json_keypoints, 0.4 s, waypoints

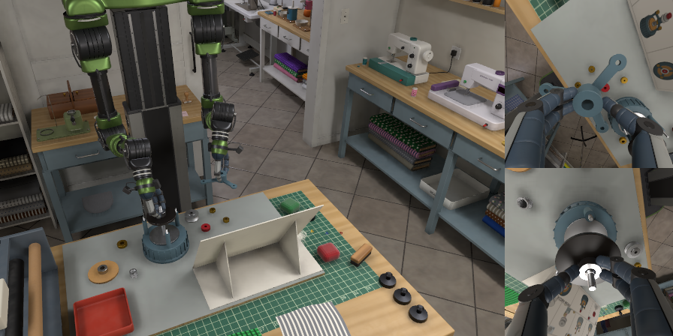R 511 -146 1028, 4 24 -97, -92 40 6, 24, tips 0 -21 144, 12 19 146, -12 22 146. L 464 110 1083, -3 2 -100, 82 -58 -3, 34, tips 0 26 145, 12 -25 147, -12 -25 146. Base. Camera 1696 -336 1971, -76 35 -55, 42 91 0
{"right": {"points": [505.8, -175.0, 1144.9, 531.1, -155.1, 1027.2, 490.8, -137.7, 1029.7], "thumb": [0.0, -20.7, 144.2], "index": [11.5, 18.8, 145.8], "middle": [-11.5, 22.0, 146.5]}, "left": {"points": [468.0, 108.4, 1203.3, 486.2, 94.9, 1082.5, 442.4, 125.8, 1084.3], "thumb": [0.0, 25.7, 144.9], "index": [11.5, -24.6, 146.6], "middle": [-11.5, -25.4, 146.2]}, "base": [0.0, 0.0, 0.000]}

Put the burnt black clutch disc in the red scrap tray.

{"right": {"points": [508.5, -177.8, 1203.6, 527.1, -155.0, 1086.3, 500.4, -143.3, 1088.0], "thumb": [0.0, -6.9, 139.3], "index": [11.5, 9.2, 142.8], "middle": [-11.5, 8.2, 142.5]}, "left": {"points": [467.8, 108.5, 1203.9, 480.0, 99.2, 1083.4, 448.3, 121.5, 1084.7], "thumb": [0.0, 12.2, 140.9], "index": [11.5, -14.6, 143.6], "middle": [-11.5, -13.2, 143.0]}, "base": [0.0, -0.2, 0.000]}
